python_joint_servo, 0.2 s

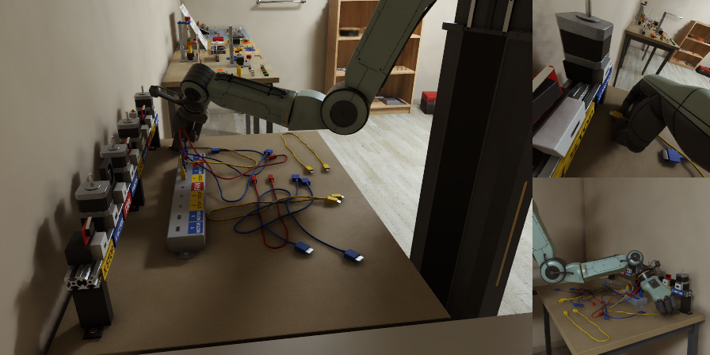R joints 37 16 87 -31 -75 81, 516 -443 2, 32 -12 -94, -36 -93 0, 7, tips 22 38 129, 24 74 131, 8 52 90, -13 48 80. Torso joints 642. Base. Camera 678 674 434, -32 -84 -43, -93 36 -1
arm.servo_j([0.647, 0.274, 1.514, -0.544, -1.311, 1.420])
arm.gripper.move(0.007)
arm.move_thumb(0.022, 0.038, 0.129)
arm.move_index(0.024, 0.074, 0.131)
arm.move_middle(0.008, 0.052, 0.090)
arm.move_ring(-0.013, 0.048, 0.080)
torso.move(0.642)
base.move(0.000, 0.000, 0.000)

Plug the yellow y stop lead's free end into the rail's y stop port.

arm.servo_j([0.647, 0.272, 1.507, -0.545, -1.301, 1.424])
arm.gripper.move(0.001)
arm.move_thumb(0.022, 0.042, 0.128)
arm.move_index(0.025, 0.069, 0.131)
arm.move_middle(0.007, 0.052, 0.090)
arm.move_ring(-0.014, 0.048, 0.080)
